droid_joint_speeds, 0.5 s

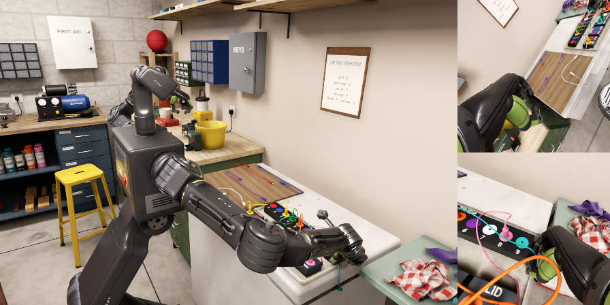R joints 49 78 -66 83 109 -36 -4, 495 -442 25, 0 37 -93, 100 -1 0, 3, tips 17 30 107, 19 52 108, 7 44 74, -10 41 66, -22 39 60. L joints 99 94 -49 111 115 -99 -2, 301 399 368, -1 0 -100, -87 50 0, 12, tips 18 -28 106, 18 -66 108, 7 -44 74, -10 -40 66, -22 -39 59. Torso joints 428. Base. Camera -212 -937 686, 47 81 -34, 86 -50 0

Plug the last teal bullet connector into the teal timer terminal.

[0.00, 0.00, 0.00, 0.00, 0.00, 0.00, 0.00, 1.00, 0.000, 0.011, 0.000, 0.001, -0.007, -0.003, -0.002, 0.000, 0.000, 0.000, 0.000, 0.002, 0.002, 0.000, 0.001, 0.00, 0.00, 0.00, 0.00, 0.00, 0.00, 0.00, 0.88, 0.000, 0.000, 0.000, 0.000, 0.000, 0.000, 0.000, 0.000, 0.000, 0.000, 0.000, 0.000, 0.000, 0.000, 0.000, 0.000, 0.000, 0.000, 0.000]
